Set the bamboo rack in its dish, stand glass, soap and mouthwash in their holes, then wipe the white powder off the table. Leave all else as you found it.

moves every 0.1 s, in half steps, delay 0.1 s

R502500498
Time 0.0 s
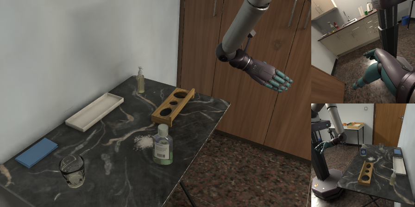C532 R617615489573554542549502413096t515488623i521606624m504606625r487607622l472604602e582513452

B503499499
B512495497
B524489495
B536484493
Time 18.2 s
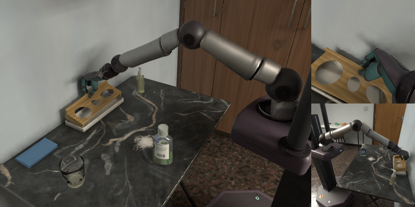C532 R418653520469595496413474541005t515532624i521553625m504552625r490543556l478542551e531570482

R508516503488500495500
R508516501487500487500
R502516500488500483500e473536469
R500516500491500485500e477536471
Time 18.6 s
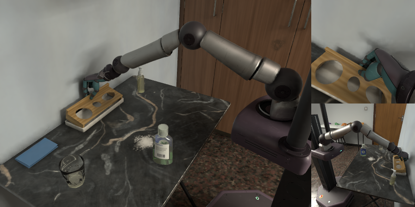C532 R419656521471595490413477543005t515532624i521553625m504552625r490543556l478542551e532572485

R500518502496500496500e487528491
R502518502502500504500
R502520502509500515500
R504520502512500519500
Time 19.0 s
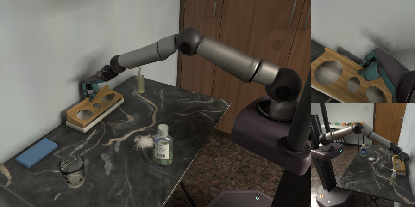C532 R419658520475596487412483543005t515533624i522553625m504552626r490543556l478542551e529576482

R504520502514500524500
R504516502514500524500t499524490i498483493m502486492
R502508502510500517500
R502504502507500511500t498521491i498480491m502484490
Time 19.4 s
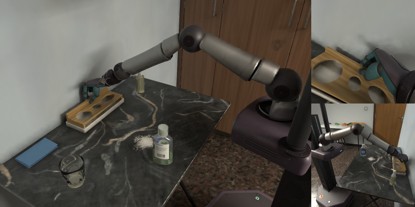C532 R418662521465593493414471542004t515536622i521556627m502554627r490543556l478542551e533576491

Rm504482488
Rm502484490
Rt495521491m497487492
hold
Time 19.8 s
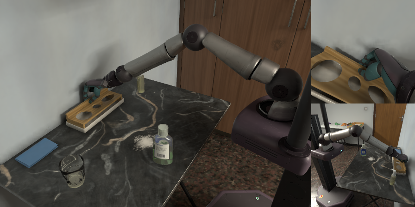C532 R418661521461592496415466541004t517535622i524556627m506554627r490543556l478542551e536577497

Rt497516494i496485494m501488493
Rt499506498i499495498m501496498
R502502500t500499500i500501500m500501500
Rt500497500i501503500m499503500
Rt500495501i500505500m499505500
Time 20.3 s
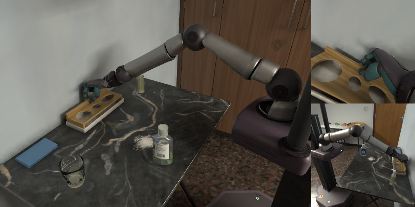C532 R418661521461592496415466541006t517535622i524557627m505555627r490543556l478542551e536578497

R504496498t499490502i501513500m500511499r500498504l500499504
R506490497t499488502i499507499m502508499r500499503l500499503
R506490497t498487503i499502499r500498506l501498505
R506492499t498488502r500499504l500500503
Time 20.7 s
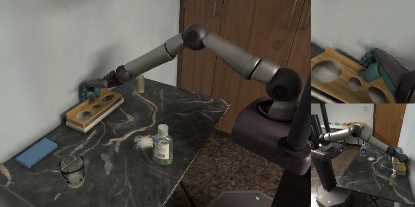C532 R418661521460592496416465541021t516530623i525567627m504564626r490541558l478541553e537577498

Rm501500500l500500503
Rt498493501r500500502l500500503
Ri500499500r500500502l501500502
Rr500500502
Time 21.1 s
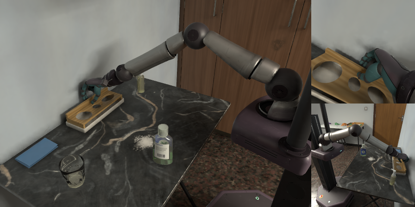C532 R418660521460592496416465541028t515522625i524565626m506565626r490540564l478540558e537576497

R506498499t499487500i500508500m500508500r500500502l501500501
R511476487498502502500t499473498i500520499m500520499r500500502
R517452470494506501500t500458495i500529500m500526501l500499501
R522436438488510503500i500529500m500528500
R526432406481514504500t501491499m500519499
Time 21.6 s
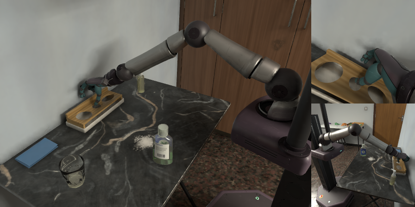C532 R419657519460592495416466542072t514497624i524584626m506584626r490540566l479540559e538573497

R527446378477518506500t500506502
R526462362475520506500e512440459
R525476354473520505500m500501500
R523486350473518505500
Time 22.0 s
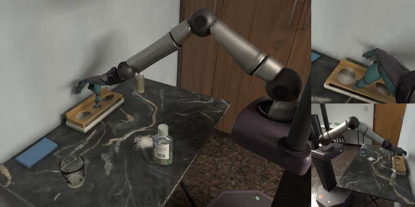C532 R422648503457590489421468553096t515489623i524601626m506602625r490540566l478539560e541561491

R523492350473518505500
R523494350473518505500
R523496350473520505500
R521496349473520505500
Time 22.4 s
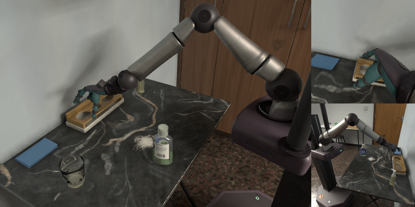C532 R426646479453586481428474565096t515490624i524601626m506603625r490540566l478539560e541557486

R521496349473520505500
R521496349473518505500
R521496349473518505500
R521496349475518506500
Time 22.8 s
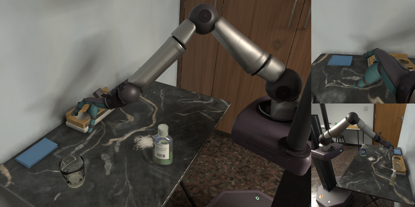C532 R428646455448581474436483575096t515490624i524601626m506603625r490540566l478539560e538556478

R521496355476518504500
R520496363478518504500
R518496379479516504500
R515496395481514504500
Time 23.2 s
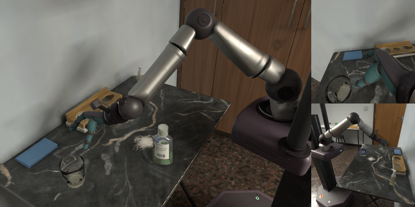C532 R431645432443576469444492583096t515490624i524601626m506603625r490540566l478539560e534557469

R513498413485510505500
R511498431488508503500
R509498455e490514483
hold
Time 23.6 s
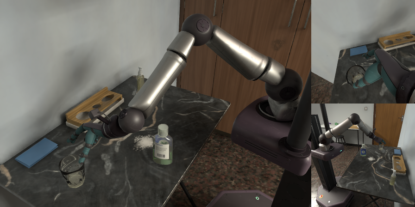C532 R433645417439572467450498587096t515490624i524601626m506603625r490540566l478539560e531559461

R505498492498502500500
hold
hold
hold
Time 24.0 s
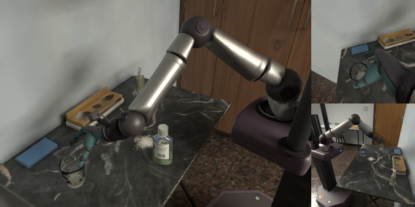C532 R433645414439572466451500587096t515490624i524601626m506603625r490540566l478539560e531560461

R494518495t500501500
R485538492
R479554490
R479556490
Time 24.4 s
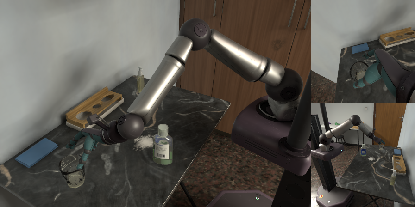C532 R432648413439572466451500587095t515491624i524601626m506603625r490540566l478539560e530562460

R483550490500500502500
R487542493
R493526493
hold
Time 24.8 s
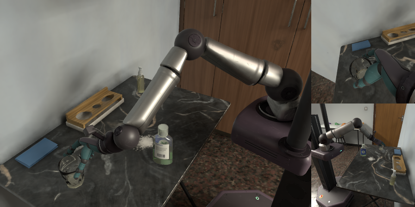C532 R428656412439571466451500587095t515491624i524601626m506603625r490540566l478539560e526569457

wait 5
R502496502
hold
hold
R502498500t500508500i500498499m500494500
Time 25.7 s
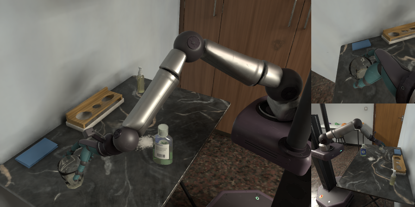C532 R428657412439571466451500587095t515491624i524601626m506603625r490540566l478539560e525571457

R500500498t500508500i500498499
Rt500507500i500500499m500494500
R502500498t500502500i500507498m500495500
Rt500502501m500495500
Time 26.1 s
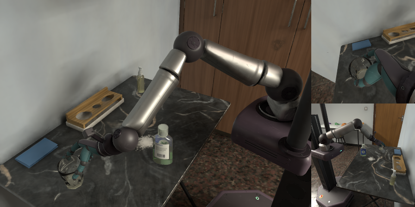C532 R428657411439571466451500587084t515498624i524597627m506596625r490540566l478539560e525571456

Rm500495500
Rm500495500
Rm500495500
Rm500495500
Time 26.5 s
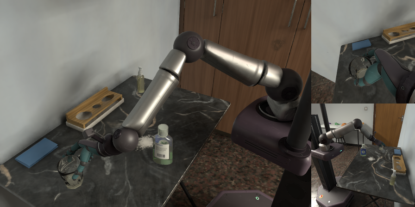C532 R428658411439571466451500587083t515499624i523604625m506590625r490540566l478539560e525571456

Rm500495500
Rt500506501i500498501m500498500
Rt500514501i500494502m500495500r500500497l501500497
Rt501520500i500492502m500493499
Rm500491499r500500497
R502494502t500516500i500495501m500488498r500500497l501501497
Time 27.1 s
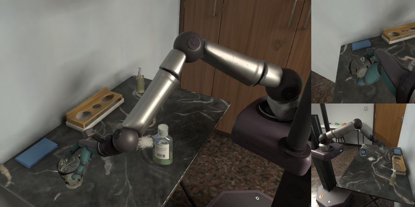C532 R428658411439571466451500587076t515503625i523598627m506589625r490540563l479539557e525571456

R501474512500504500500
R499452528500508500500r500500497
R496436558500516500500r500500497l500500498
R495436588500520500500
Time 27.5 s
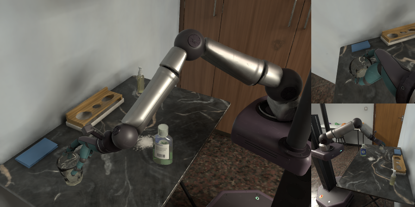C532 R427654414438571467454500589075t515503625i524597627m506589625r490540560l479540554e526570457

R491444612500524500500r500501497l500500498
R489456628500526500500
R488466634500528500500i499500500m500486499l500501499
R488472636500528500500
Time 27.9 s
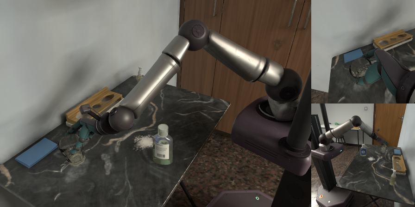C532 R426646431434571476465500594075t515503625i524596627m506590625r490541557l479540552e529564463

R488476637500530500500r499501499l500501499
R488480637500528500500
R488480637500528500500
R488480637500528500500i500499500r500502499
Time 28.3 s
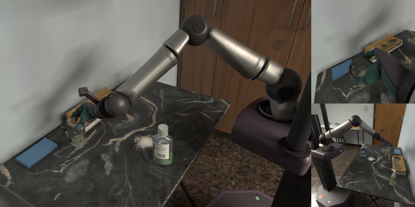C532 R423643453432571486480500598075t515503625i523596627m506590626r490542556l478541551e531562470

R486480637500528502500
R486484635502528500500
R487488627502528500500
R490492620502526500500
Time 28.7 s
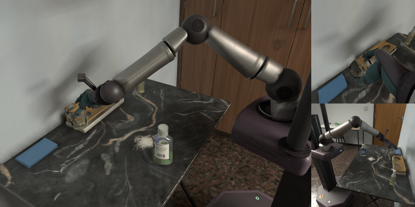C532 R420641474430571496495500600075t515503625i523596627m506590626r490543556l478541551e533563476

R491498604500524502500
R493504590500520502500
R495514568500518500500
R497520548500514500500
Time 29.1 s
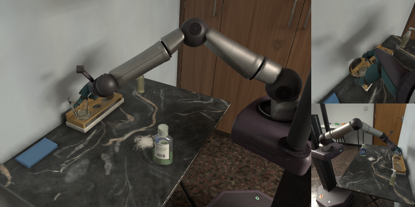C532 R418641491430571505507500600075t515503625i523596627m506590626r490543556l478541551e532567479

R501520528
hold
hold
hold
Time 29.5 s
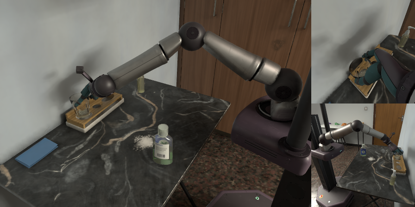C532 R418644496431571509512500599075t515503625i523596627m506590626r490543556l478541551e530571480

hold
R510494499500500502500
R516494498
R516502498
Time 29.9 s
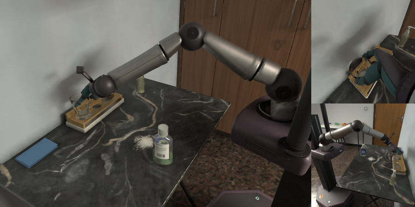C532 R418644496430571509512500599075t515503625i523596627m506590626r490543556l478541551e530571480

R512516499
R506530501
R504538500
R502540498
